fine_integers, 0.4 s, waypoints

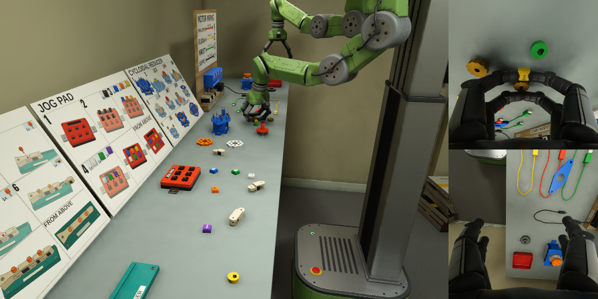R 376 -513 206, 0 0 -100, 99 12 0, 126, tips 18 -74 147, 18 74 147, -18 74 147, -18 -74 147. L 444 -107 7, 15 -27 -95, 87 50 0, 12, tips 19 15 130, 18 -14 131, -18 -6 130, -18 5 130. Base. Camera 318 1237 445, 17 -90 -40, -98 -18 -1
37614,-51338,20553,-20833,-23479,-7,12610,1842,-7384,14667,1842,7368,14672,-1842,7368,14672,-1842,-7366,14673,44388,-10716,725,14324,24802,-2272,1215,1896,1455,13048,1842,-1360,13063,-1842,-553,12981,-1842,507,13016,0,0,0

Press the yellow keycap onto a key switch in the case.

37600,-51241,20622,-20735,-23592,-95,12610,1842,-7381,14668,1842,7363,14674,-1842,7363,14674,-1842,-7362,14674,44295,-10225,3225,14321,24801,-2278,0,1879,647,12533,1842,44,12262,-1842,643,12254,-1842,-698,12270,-5,7,1
